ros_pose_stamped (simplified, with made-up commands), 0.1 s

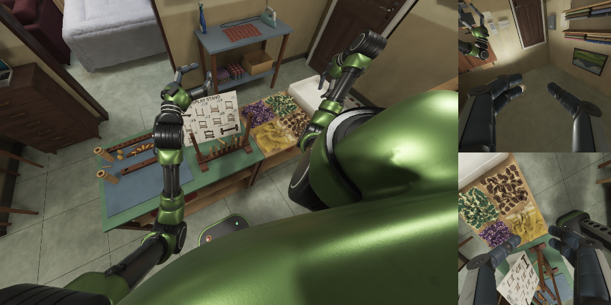R 451 -711 436, -4 3 -100, -93 37 5, 44, tips 0 -31 145, 12 30 147, -12 30 147. L 553 -156 631, 38 -90 23, 86 43 27, 39, tips 0 29 145, 12 -28 146, -12 -27 146. Base. Head -26 61. Camera 92 -34 942, 43 -21 -88, -43 -90 0
right_pose: {position: {x: 0.4506, y: -0.7111, z: 0.4358}, orientation: {x: 0.563, y: -0.826, z: -0.023, w: 0.011}}
right_gripper: {position: 0.0441}
right_thumb: {thumb_x: 0.0000, thumb_y: -0.0311, thumb_z: 0.1454}
right_index: {index_x: 0.0115, index_y: 0.0299, index_z: 0.1466}
right_middle: {middle_x: -0.0115, middle_y: 0.0302, middle_z: 0.1470}
left_pose: {position: {x: 0.5528, y: -0.1556, z: 0.6313}, orientation: {x: 0.411, y: 0.465, z: -0.337, w: 0.708}}
left_gripper: {position: 0.0395}
left_thumb: {thumb_x: 0.0000, thumb_y: 0.0290, thumb_z: 0.1451}
left_index: {index_x: 0.0115, index_y: -0.0279, index_z: 0.1464}
left_middle: {middle_x: -0.0115, middle_y: -0.0273, middle_z: 0.1462}
base: {forward: 0.0000, left: 0.0000, turn_left: 0.000}
head: {pan: -0.449, tilt: 1.067}

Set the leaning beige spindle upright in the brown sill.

right_pose: {position: {x: 0.4511, y: -0.7105, z: 0.4361}, orientation: {x: 0.563, y: -0.826, z: -0.023, w: 0.012}}
right_gripper: {position: 0.0444}
right_thumb: {thumb_x: 0.0000, thumb_y: -0.0307, thumb_z: 0.1453}
right_index: {index_x: 0.0115, index_y: 0.0295, index_z: 0.1466}
right_middle: {middle_x: -0.0115, middle_y: 0.0304, middle_z: 0.1469}
left_pose: {position: {x: 0.5534, y: -0.1549, z: 0.6312}, orientation: {x: 0.411, y: 0.465, z: -0.338, w: 0.708}}
left_gripper: {position: 0.0397}
left_thumb: {thumb_x: 0.0000, thumb_y: 0.0293, thumb_z: 0.1450}
left_index: {index_x: 0.0115, index_y: -0.0275, index_z: 0.1463}
left_middle: {middle_x: -0.0115, middle_y: -0.0274, middle_z: 0.1461}
base: {forward: -0.0098, left: -0.0410, turn_left: 0.000}
head: {pan: -0.447, tilt: 1.067}
